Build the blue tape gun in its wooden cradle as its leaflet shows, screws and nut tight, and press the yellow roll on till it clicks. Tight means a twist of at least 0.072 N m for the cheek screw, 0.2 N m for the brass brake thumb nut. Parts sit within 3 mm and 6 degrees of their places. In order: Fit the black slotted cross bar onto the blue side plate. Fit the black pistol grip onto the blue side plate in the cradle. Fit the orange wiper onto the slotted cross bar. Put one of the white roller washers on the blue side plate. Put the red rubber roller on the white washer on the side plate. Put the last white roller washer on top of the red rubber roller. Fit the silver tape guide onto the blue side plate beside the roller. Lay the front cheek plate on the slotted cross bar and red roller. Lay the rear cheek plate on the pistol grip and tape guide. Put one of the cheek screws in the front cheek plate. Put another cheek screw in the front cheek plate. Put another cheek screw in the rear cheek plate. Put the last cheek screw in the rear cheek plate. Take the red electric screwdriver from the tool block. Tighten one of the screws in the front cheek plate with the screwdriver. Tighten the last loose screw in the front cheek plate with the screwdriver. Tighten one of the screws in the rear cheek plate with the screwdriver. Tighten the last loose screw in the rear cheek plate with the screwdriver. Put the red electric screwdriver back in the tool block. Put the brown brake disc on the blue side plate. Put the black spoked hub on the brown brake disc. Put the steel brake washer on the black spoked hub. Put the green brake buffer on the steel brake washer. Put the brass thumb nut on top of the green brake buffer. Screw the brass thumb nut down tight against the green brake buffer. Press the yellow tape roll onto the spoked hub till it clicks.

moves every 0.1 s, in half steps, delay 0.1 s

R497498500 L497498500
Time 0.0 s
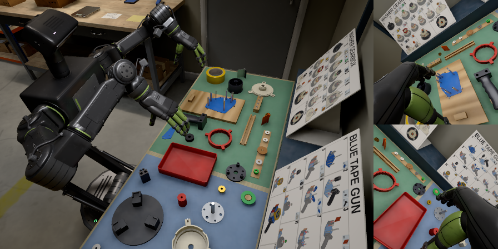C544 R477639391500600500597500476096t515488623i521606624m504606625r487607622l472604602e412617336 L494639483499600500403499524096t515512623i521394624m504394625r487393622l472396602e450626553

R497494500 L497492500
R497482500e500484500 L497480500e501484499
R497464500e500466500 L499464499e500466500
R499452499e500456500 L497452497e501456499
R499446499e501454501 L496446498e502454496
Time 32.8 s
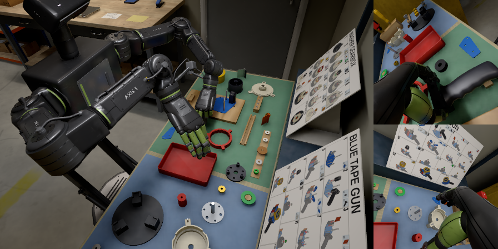C544 R496634370499600500567500426096t515488623i521606624m504606625r487607622l472604602e428594331 L506688451500600500540500592051t515486624i523419625m506420625r490460561l479460555e484624536

L497472500
Lr500499498l500499498
hold
hold
Lr499499498l500499499
R497500503500498500500 L496494498
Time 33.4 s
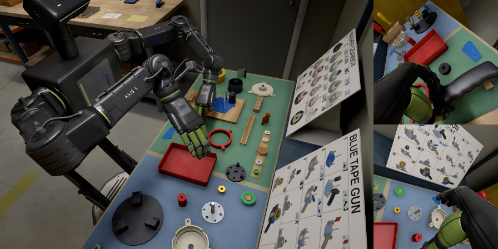C544 R496634370500600500567500426096t515488623i521606624m504606625r487607622l472604602e428594331 L506683451500600500539500592051t515486625i523420625m506420625r490459558l479459552e484622536

R500506521499488499500 L496474498
R503514546496478496500 L497450500r500498499
R506522567495468494500 L501430504
R508528581495460494500e516508509 L503418513501500501500e497470505
R510532593496456493500e531514526 L510426539503500503500
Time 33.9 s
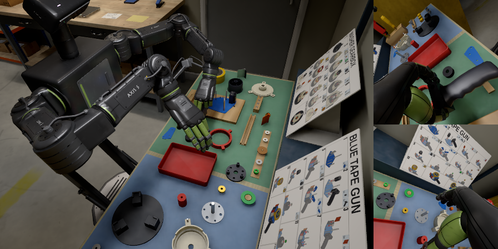C544 R497637379502600498577497437096t515488623i521606624m504606625r487607622l472604602e431595334 L506674451500600500539500592051t515486625i523420625m506420625r490457556l478459551e483620537

R508532597496454493500e535520530 L519442566503502503500
R510534598498454491500e534522532 L526468584503502503500
R510536598499452490500e531524532 L529488590503500503500
R510534596499452490500e529526530 L526498587503500503500
R509532594499454490500e531526534 L524504578503502503500
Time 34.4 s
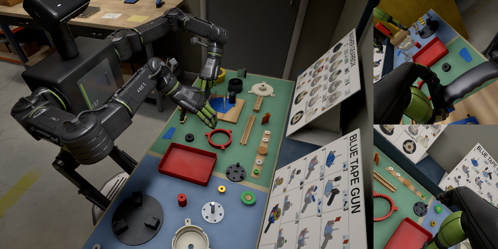C544 R501647406511599497596489476096t515488623i521606624m504606625r487607622l472604602e440600342 L512662470498600501540500592051t515486625i523420625m506420625r490457556l478459551e476616545

R509532594501454489500e529528536 L519518561503502503500
R510534593502454490500 L513530545504500502500
R510532587503456492500 L506536524
R509530580503458492500 L500534506
R507526568503464492500 L496520498
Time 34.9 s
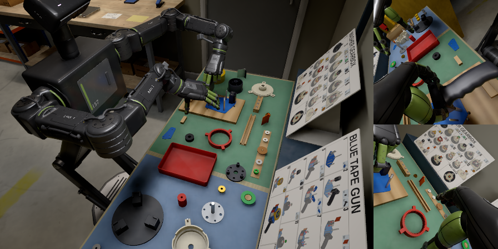C544 R504656432519598503596481518096t515488623i521606624m504606625r487607622l472604602e447608352 L516668485496600503541499591051t515486625i523420625m506420625r490457556l478459551e473618548

R506522558502470493500e515518529
R506516548503476495500
R503512537503482495500
R500506518503490497500
R498500504
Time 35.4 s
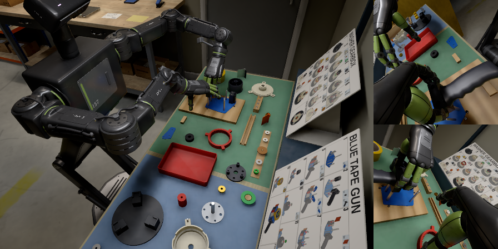C544 R507662448523597511587475543096t515488623i521606624m504606625r487607622l472604602e451613358 L516671485496600503541499591051t515486625i523420625m506420625r490457556l478459551e473618548

hold
R496496498500500500500
hold
R497498500
hold
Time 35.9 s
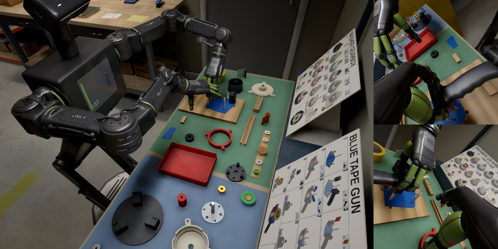C544 R507662449522597512586475544096t515488623i521606624m504606625r487607622l472604602e451613358 L516671485496600503541499591051t515486625i523420625m506420625r490457556l478459551e473618548

L497500500499500501500
L496502501t504453483m500523493
L496506501
L497510500
L497510500
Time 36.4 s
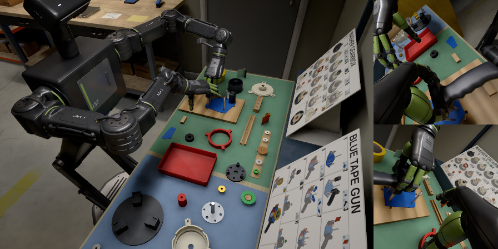C544 R507662449522597512586475544096t515488623i521606624m504606625r487607622l472604602e451614358 L516673485495600502541500591051t515486625i524420625m507420625r490457556l478459551e473619548

L496508498
L496506498
hold
hold
hold
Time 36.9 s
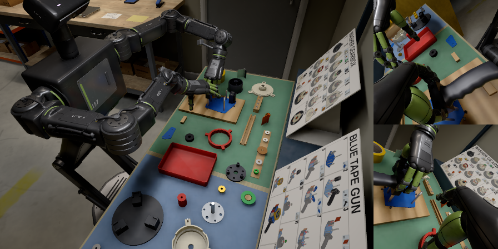C544 R507662449523597512586475544096t515488623i521606624m504606625r487607622l472604602e451614358 L516674485495600503541499591051t514486624i524420625m507420625r490457556l478459551e473619548

L497498500
L497492500
L497486500
L497482500
L496486498
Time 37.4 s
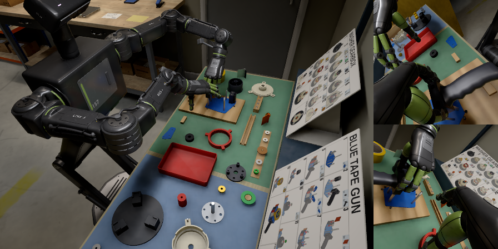C544 R507662449522597512586475544096t515488623i521606624m504606625r487607622l472604602e451614358 L516672485495600503541500591051t514486624i524420625m507420625r490457556l478459551e473619548

hold
Lt506453483
hold
hold
L496500498500496500500
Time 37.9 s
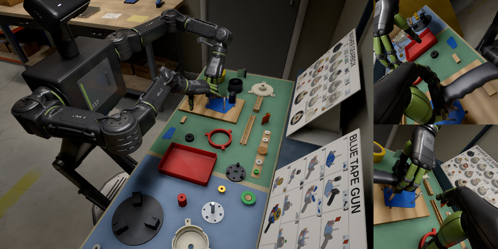C544 R507662449522597512586475544096t515488623i521606624m504606625r487607622l472604602e451614358 L516671485495600502541500591051t515486624i524420625m507420625r490457556l478459551e473619548

L496502498500494500500
L497506500
L497508500
L497508500
L497508500
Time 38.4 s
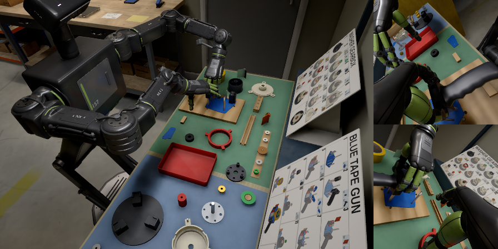C544 R507662449522597512586475544096t515488623i521606624m504606625r487607622l472604602e451614358 L516674485495600502538500592051t515486624i524420625m507420625r490457556l478459551e472619549

hold
L496500498
hold
Lt507453483
L499500499
L499514499
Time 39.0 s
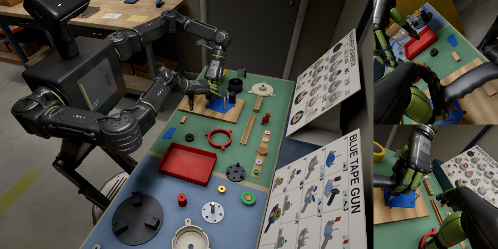C544 R507662449522597512586475544096t515488623i521606624m504606625r487607622l472604602e451614358 L516675485495600502538500592051t515486625i524420625m507420625r490457556l478459551e472619549

L497528500
L497538500
L496540498
L496532498
L497522500t503463490i498520497m499517496
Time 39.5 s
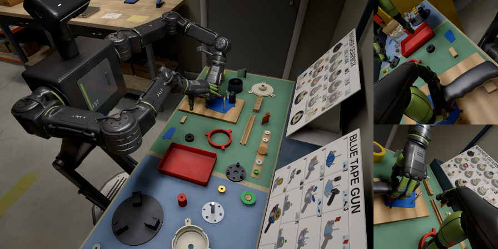C544 R507662449522597512586475544096t515488623i521606624m504606625r487607622l472604602e451614358 L516683485495600502538500592051t516486625i524420625m507420625r490457556l478459551e473621548

L497510500t501487498i499507499m500506499
Lt500501500i500499500m500499500
Lt500503500i500497500m500497500
Lt500504500i500495500m500495500
L499498499t500511499i500489500m500489500r500502504l500501502
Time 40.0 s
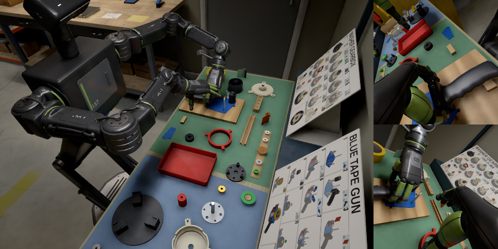C544 R507662449523597512586475544096t515488623i521606624m504606625r487607622l472604602e451614358 L516686485495600502538500592057t516489625i524417625m507418625r490457556l478459551e473622548

Lt499508500i500493500m499493500l500502505
Lt499503500i500500499m499499500r500502507l500501504
Lt499498500i500503500r500500504
Li500502500r500500503l501500502
Lt500498500m500501500r500500502
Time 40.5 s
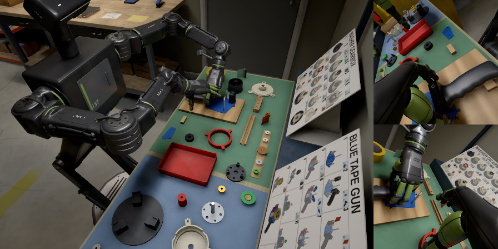C544 R507662449522597512586475544096t515488623i521606624m504606625r487607622l472604602e451614358 L516687485495600502538500592070t515496624i524411625m506411625r490459563l478460556e473622548

Lr500500502l500500502
Lr500500502l500500502
L497492500
L497470500
L500446497500496500500t500494500i500506500m500506500l501501501
L515428487500484500500t500488500i500512500m500512500e501482501
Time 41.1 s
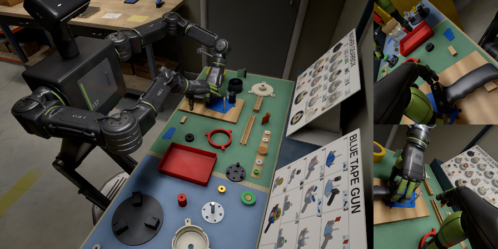C544 R507662449522597512586475544096t515488623i521606624m504606625r487607622l472604602e451614358 L516682485495600502538500593067t515494624i524412625m506412625r490459566l478460559e473622548

L536426474499472499500t500488500i500512500m500512500e512480492
L562448458500464497500t500489500i500512500m500512500e528488475
L583474445500460497500t500490500i500512500m500512500e544494456
L590490439500458497500t500491500i500511500m500511500e550496448
L592496437500458497500t500491500i500505500m500505500e547494442
